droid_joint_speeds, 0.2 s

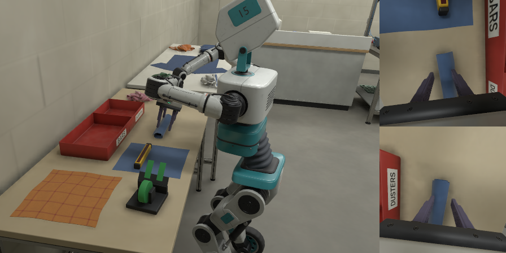R joints 112 34 -123 102 96 -60 -41, 505 -154 44, 19 5 -98, -95 -26 -19, 52. L joints 98 6 -102 90 87 -80 10, 466 -19 43, 19 5 -98, 95 26 19, 54. Torso joints 293. Base. Camera -272 1360 770, 36 -84 -42, -91 -41 5

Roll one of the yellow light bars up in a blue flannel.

[-0.06, -0.09, 0.06, -0.23, 0.32, -0.22, -0.25, 0.60, -0.05, 0.03, 0.07, -0.15, 0.26, -0.01, -0.23, 0.58, 0.005, 0.000, 0.000, 0.00]
